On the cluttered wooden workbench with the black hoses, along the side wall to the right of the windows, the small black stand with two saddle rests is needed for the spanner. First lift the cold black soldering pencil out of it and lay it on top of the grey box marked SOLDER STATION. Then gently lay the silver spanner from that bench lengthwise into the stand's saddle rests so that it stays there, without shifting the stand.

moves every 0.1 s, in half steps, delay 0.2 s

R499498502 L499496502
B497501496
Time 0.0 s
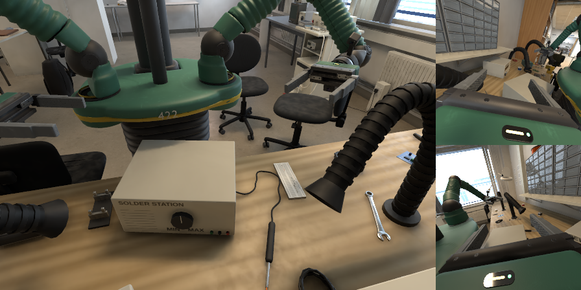C537 R421558353600507503504498400110e363487391 L551561381427514433434509575110e556500463

B490504487
B479509474
B469514460
B461518449
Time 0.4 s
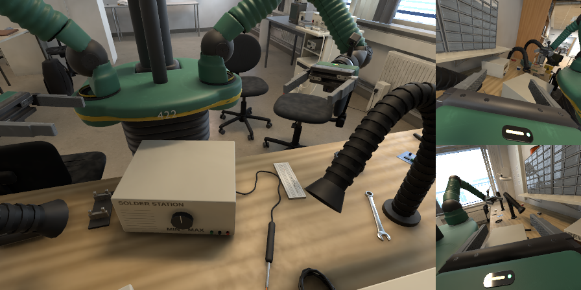C537 R417559358600507500500499400110e361487399 L549561381424514437437509577110e557499463

B454521440
L505500504 B448524432
B444526427
B443527425
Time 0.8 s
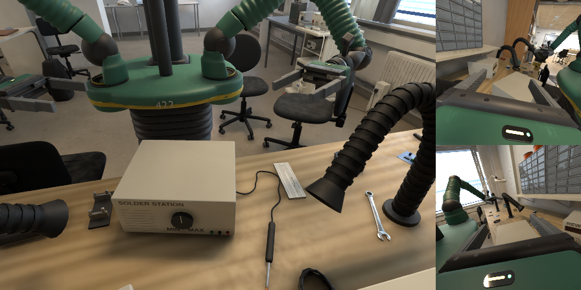C537 R407558382599507485485498401110e358487425 L541561385415514449449509586110e560499464

B444527426
B446526429
B450524434
B456520442
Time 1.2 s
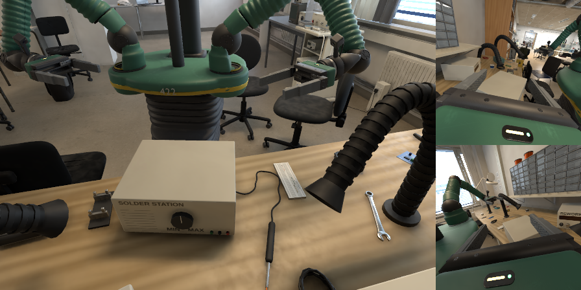C537 R398558419593507463463498407110e360487471 L530561392406514469470509595110e566500464

B464516452
B472512464
B482508476
B492503489
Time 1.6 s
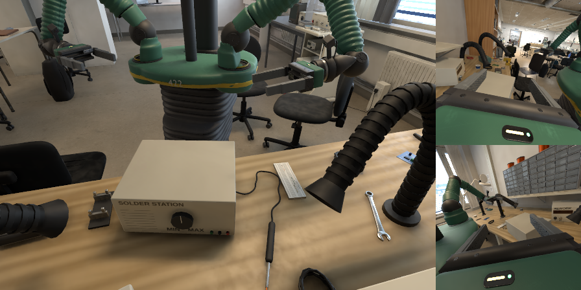C537 R399558448584507447447498415110e371487512 L523561399402514486487509599110e572500464

hold
hold
hold
hold
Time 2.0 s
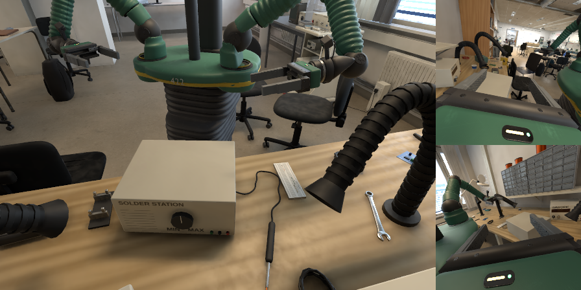C537 R398558451584507445445498416110e373487516 L522561399402514487489509599110e572499463

hold
hold
hold
hold
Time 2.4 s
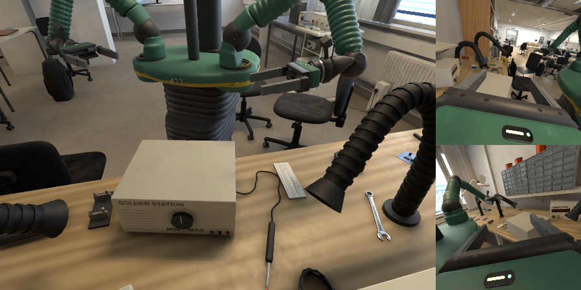C537 R398558451584507446446498416110e373487515 L522561399402514487489509599110e572500463

hold
L502508491500494493491
L504524475501486486482
L505548451505478481500
L508568430507470480473
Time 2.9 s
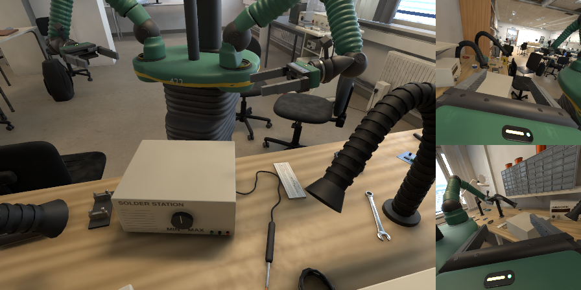C537 R398558451584507446446498416110e373487515 L522562398402516486487509599110e572499463

L510580417509468482500
L511584413508466483465
L511584413509464484500
L512584416511464486474
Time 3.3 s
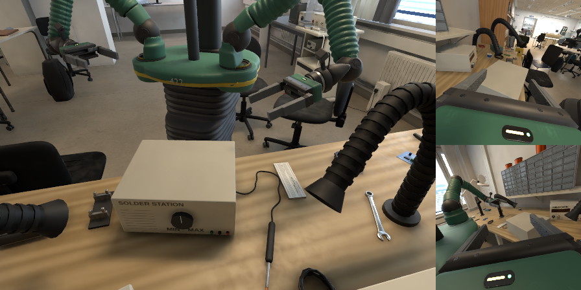C537 R398558451584507446446498416110e373487515 L523575385409529470471507595107e571501459

L512580419511462486500
L512576421513462487491
L510572427513462487500
L511570433514462488491
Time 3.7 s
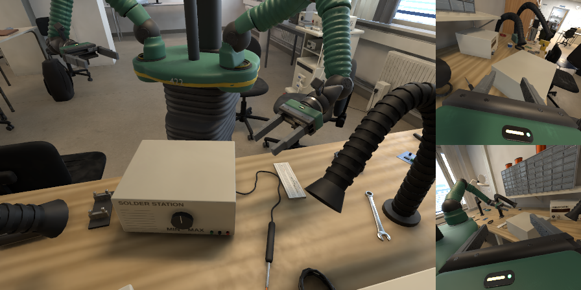C537 R398558451584507446446498416110e373487515 L526595365424541449446504584060e573509450

L510564437514462488500
L511560443514460488494e514542485
L509556449514460491500e525554497
L504554458516464492500e547594514
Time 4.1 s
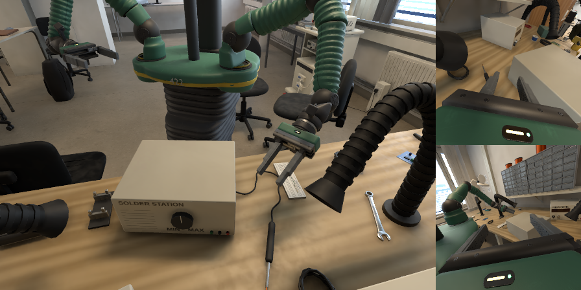C537 R398558451584507446446498416110e373487515 L528608352440550438429501570048e573514445

L498544473515472494500e573658549
L507526480512476494500e563664556
Re501502498 L520512477506476495500e530626533
L511518479508476493500e502584501
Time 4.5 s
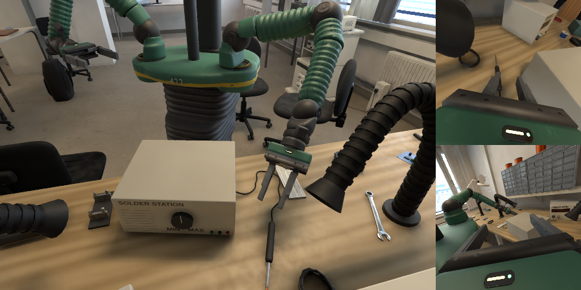C537 R398558451584507446446498416110e373487515 L527621343458561432414499552042e582533448

L504524478510472493500
L503526482512472494500
L503518490508478496500
L502510494505486496500
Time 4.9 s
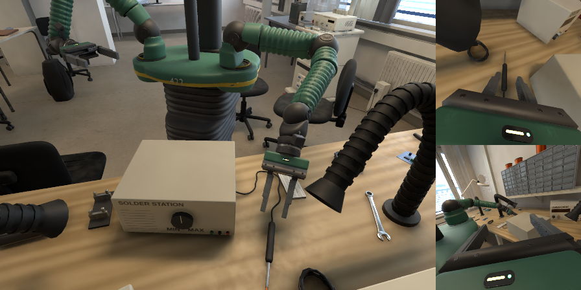C537 R398558451584507446446498416110e373487515 L530626338475568431406500533042e584556449

hold
hold
L499496502500500500500
hold
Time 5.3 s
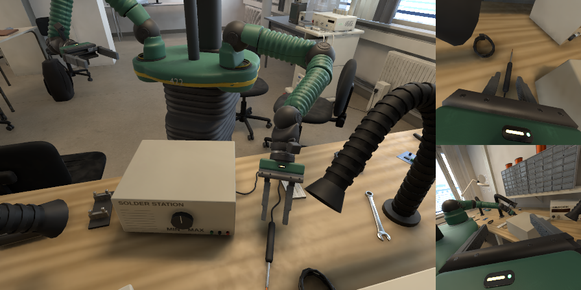C537 R398558451584507446446498416110e373487515 L531628337482571432403500525042e582558447

hold
L496508492
L492524481
L490534477503500500500
L493536480
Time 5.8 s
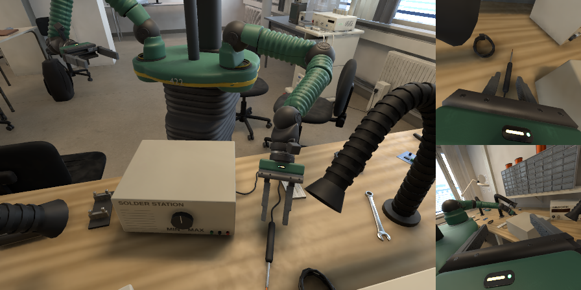C537 R398558451584507446446498416110e373487515 L530630335482571432403500525042e581559445

L495528486
L496518495
L498510499
L500504500
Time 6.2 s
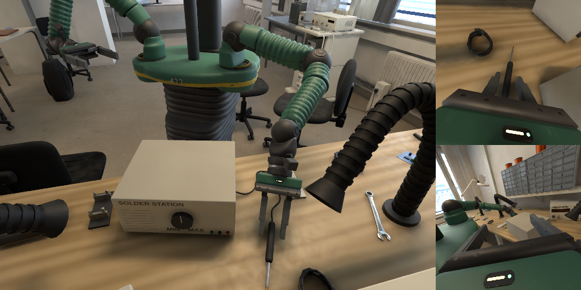C537 R398558451584507446446498416110e373487515 L529637331482572433403500525042e578562441

hold
hold
L499496502500500500460
L499496502500500500460
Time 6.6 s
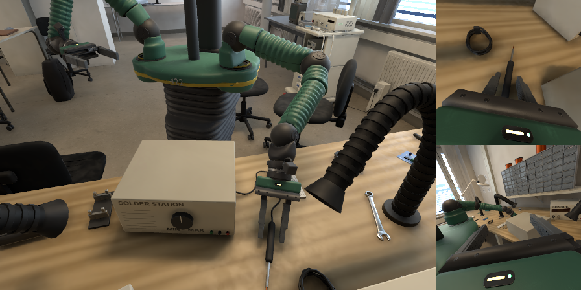C537 R398558451584507446446498416110e373487515 L528638331482572433403500525042e577563441

L499496502500500500466
hold
hold
hold
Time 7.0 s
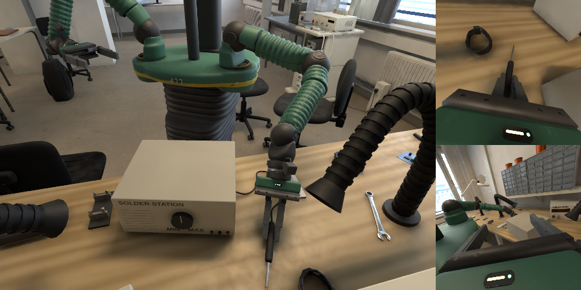C537 R398558451584507446446498416110e373487515 L528638331482572433403500525017e577563441

L500490503
L502474507
L503456512
L506438522e518472519
L508434526e520468523
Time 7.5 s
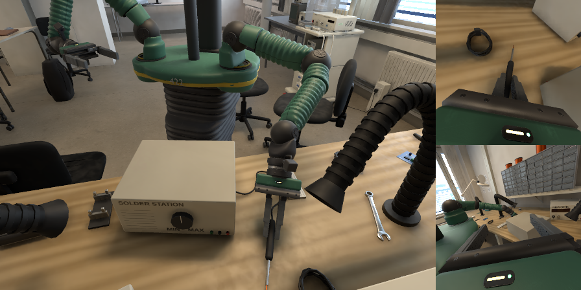C537 R398558451584507446446498416110e373487515 L529634332483572433403500525017e578560442

L506446525e517468521
L504466518
L501482508
hold
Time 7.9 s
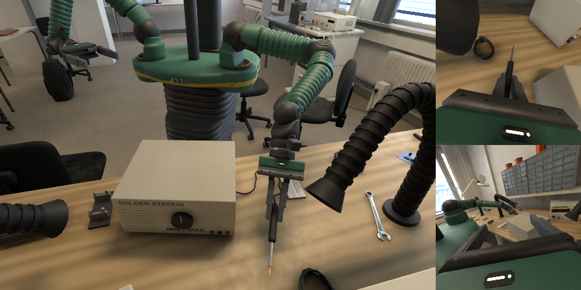C537 R398558451584507446446498416110e373487515 L530624337483572433403500525017e582554446

L499496502
hold
hold
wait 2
L500494503
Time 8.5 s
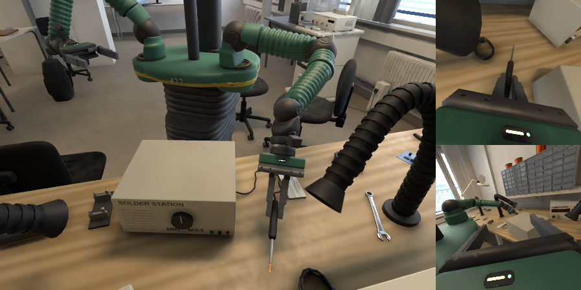C537 R398558451584507446446498416110e373487515 L530623337482572433403500525017e582554447

hold
L500494503
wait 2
L496470509496504502500
L491442518493510502500
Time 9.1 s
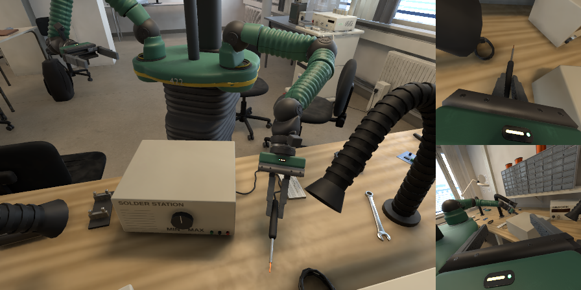C537 R398558451584507446446498416110e373487515 L530623337482572433403500525017e582554447

L482420537492516501500
L473412552492518501500
L458412561493520502500e519454547
L447420565493522502500e513456543
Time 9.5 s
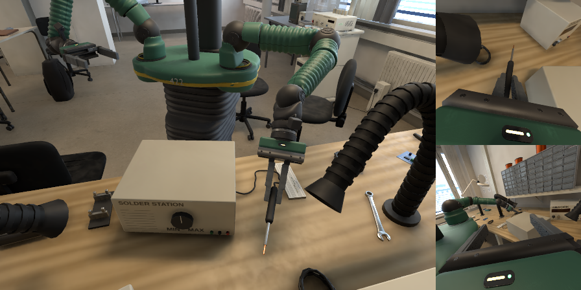C537 R398558451584507446446498416110e373487515 L527609343475568431406500534017e586545454

L435432566494522501500e507462530
L423442564496522502500e501466518
L410456562497524500500
L404470560497526500500
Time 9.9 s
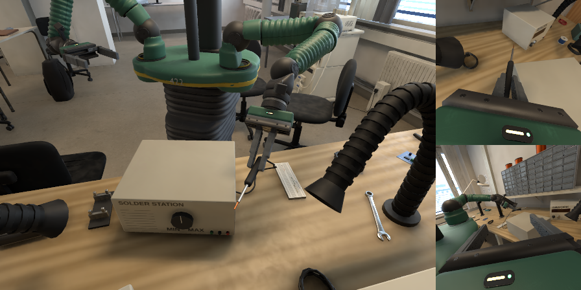C537 R398558451584507446446498416110e373487515 L514595356465565432412501547017e588537461

L399484556500528500500
L399498553502530501500
L401514550503532500500e483504457
L412530546504534498500e482512454
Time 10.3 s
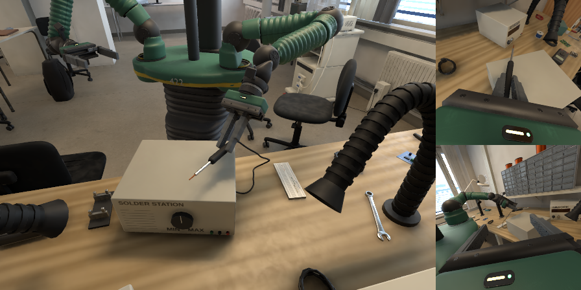C537 R398558451584507446446498416110e373487515 L494592368453565440423502563017e586533457

L442540533506530499500e484508465
L470544520504524501500
L490536510503514500500
L498526506
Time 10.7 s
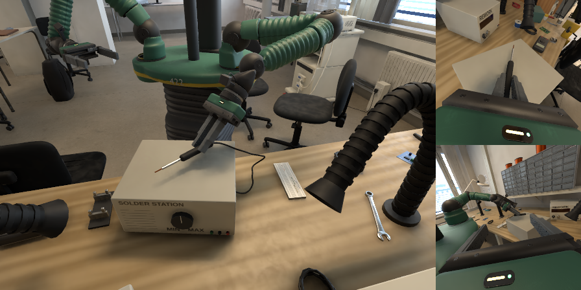C537 R398558451584507446446498416110e373487515 L481600374442566453438500578017e583536450

L500516503
L502508501500500500525
hold
hold
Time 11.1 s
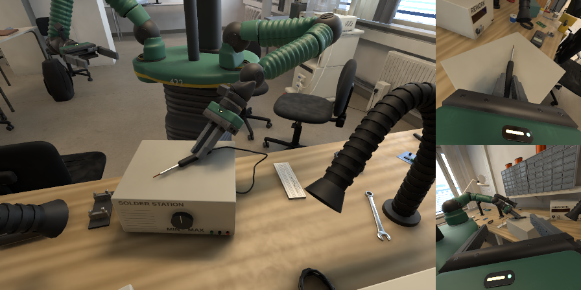C537 R398558451584507446446498416110e373487515 L480604375441567455440500580025e583537448

hold
hold
hold
L499470502
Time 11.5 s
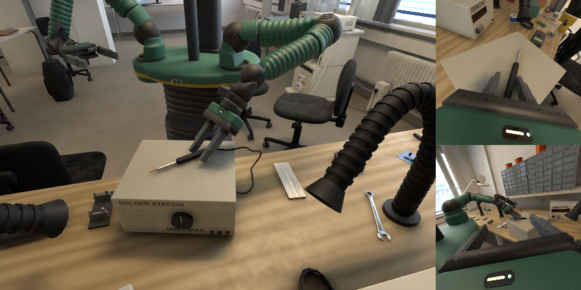C537 R398558451584507446446498416110e373487515 L480604375441567455440500580042e583537448

L504444501500498500500
L521436499500486500500
L544442496500474500500e514474538
L573458493500468503500
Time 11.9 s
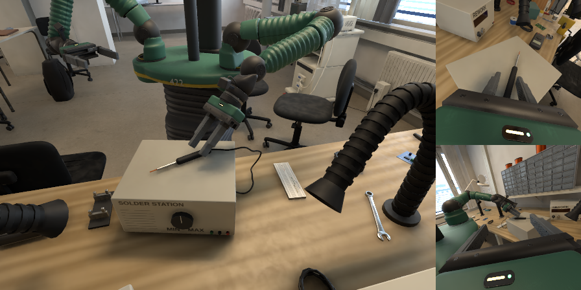C537 R398558451584507446446498416110e373487515 L481597375442567454438500579042e582533449

L599476490500468503500
L613492488500470500500
L614500489501474498497
L614508489503476500500e516502565
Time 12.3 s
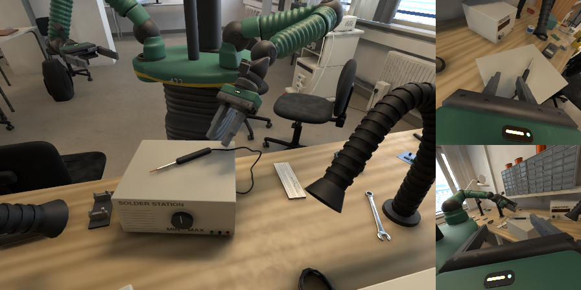C537 R398558451584507446446498416110e373487515 L500590372454567442421499561042e587528465

L611514490500478500500
L611518490500478500500
L612522492501480498500
L612526492501480498500
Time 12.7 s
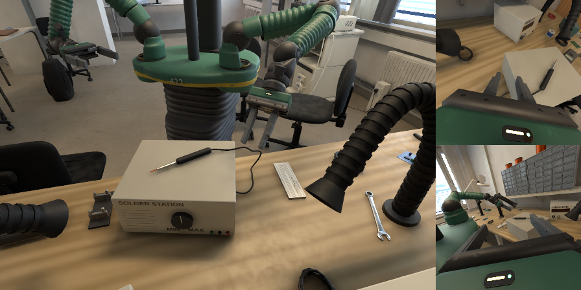C537 R398558451584507446446498416110e373487515 L521593370463567436413499549039e590529475

L609528493500480500500e506522535
L607530492500480500500e507526530
L607532492501482498497e506526525
L607536492501482498500
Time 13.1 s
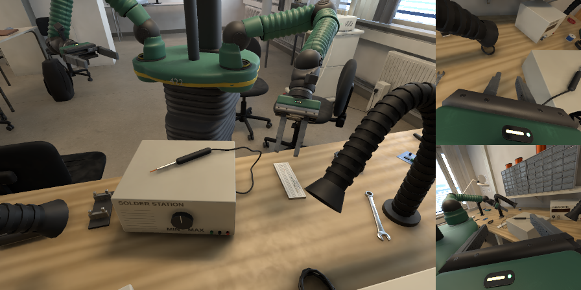C537 R398558451584507446446498416110e373487515 L546600368473568431406498535039e591533485

L606538490501480498500
L606540490501478498500
L604540489501478498500
L603544488498480499500
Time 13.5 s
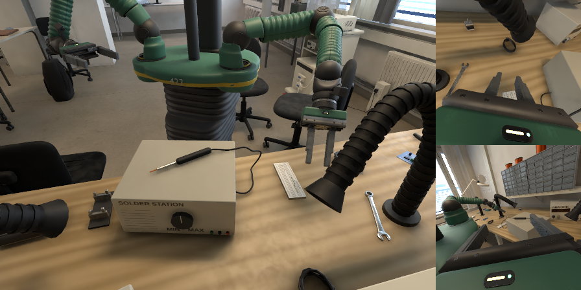C537 R398558451584507446446498416110e373487515 L569609365483569429402498522036e592538487

L603546488500478497500e503538492
L599550485501476498500
L597550481501474498500
L587550476501472498500
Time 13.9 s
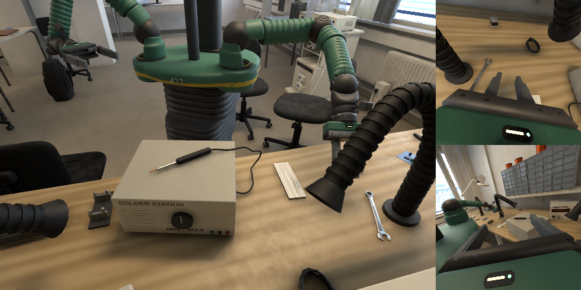C537 R398558451584507446446498416110e373487515 L587618363493569428400499509036e593543486

L574548476500470497500
L547536478500476497500
L525520481500482497500
L509506489
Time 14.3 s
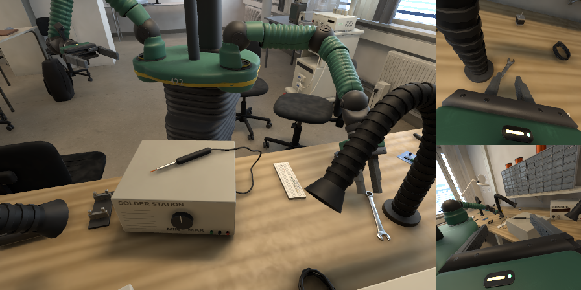C537 R398558451584507446446498416110e373487515 L605630358508569428401499488036e593552478

hold
L499494502500498500500
hold
hold
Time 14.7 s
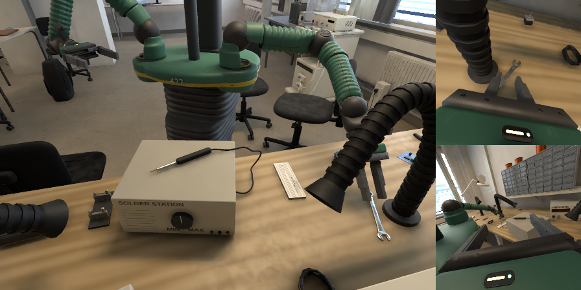C537 R398558451584507446446498416110e373487515 L606631356511569429401500484036e592554477

L501508483
L504520462
L502530454
L502532458
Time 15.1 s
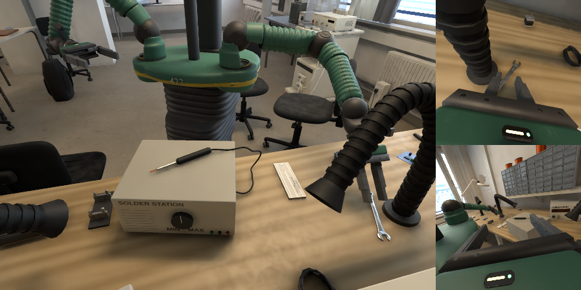C537 R398558451584507446446498416110e373487515 L606633352511570429401499483036e592555472

L502526471
L502516484
L502508494
L500502497
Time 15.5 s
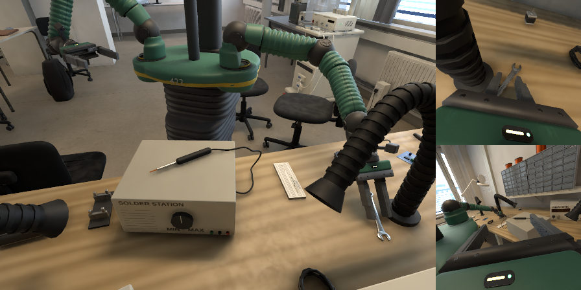C537 R398558451584507446446498416110e373487515 L607639346511570429401499484036e590559465

hold
hold
hold
L499498502498500499464
Le500510507
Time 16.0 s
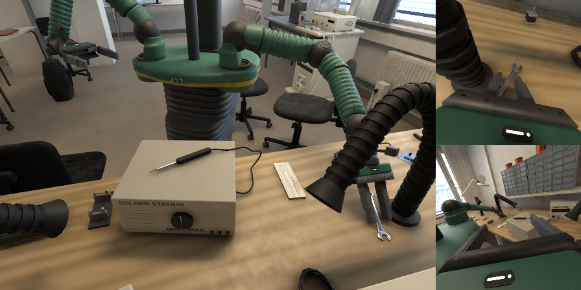C537 R398558451584507446446498416110e373487515 L607640345512570429401500483036e589560464

hold
hold
L502500501
L499486504
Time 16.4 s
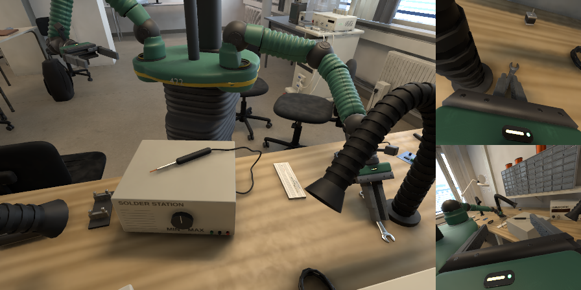C537 R398558451584507446446498416110e373487515 L607640345512569428401500484013e589561465

L498468509
L491440521
L484424538
L465436552
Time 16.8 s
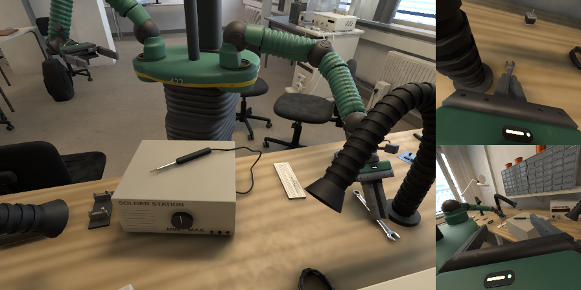C537 R398558451584507446446498416110e373487515 L607637346512569429401500483013e590559466

L453460558e510486566
L455480549e505504552
L464492533
L479496517
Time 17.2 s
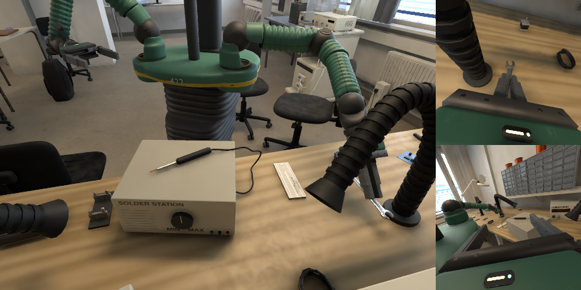C537 R398558451584507446446498416110e373487515 L601626355513569429401500483013e592553477

hold
hold
hold
L484474505502498501500
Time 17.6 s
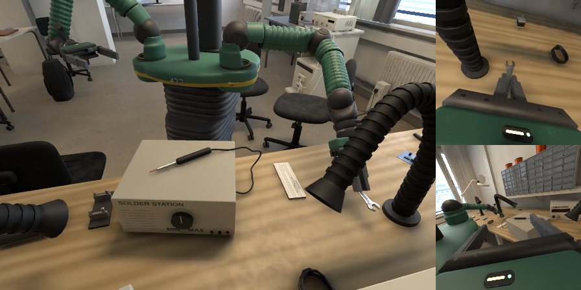C537 R398558451584507446446498416110e373487515 L597625359512569429401500483013e593554482

L464450508503494502500
L439434511503494502500
L419430511503496502500
L407432509e498476486
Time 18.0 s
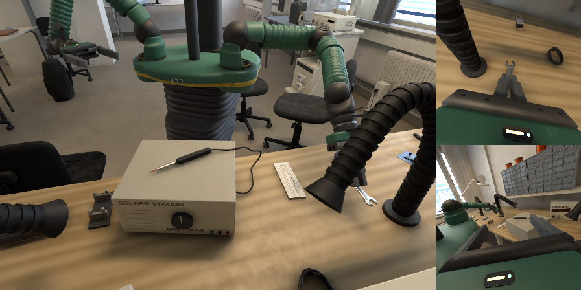C537 R399558451584507446446498416110e373487515 L592619360513570430402499481013e593551482

L402436506502498501500
L399440503502498501500
L396442504502498501500
L395444502
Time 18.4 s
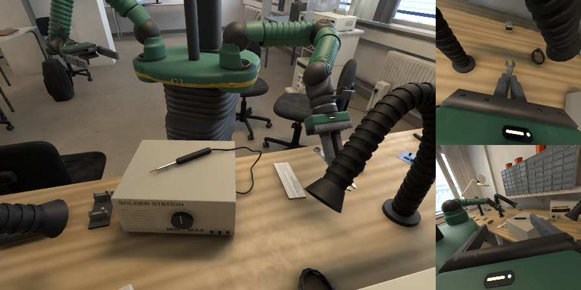C537 R398558451584507446446498416110e373487515 L571605361514571432402499478013e593544479

L395446502502498501500e489478441
L394450500e484476432
L394454500e476476423
L393456498e468468420
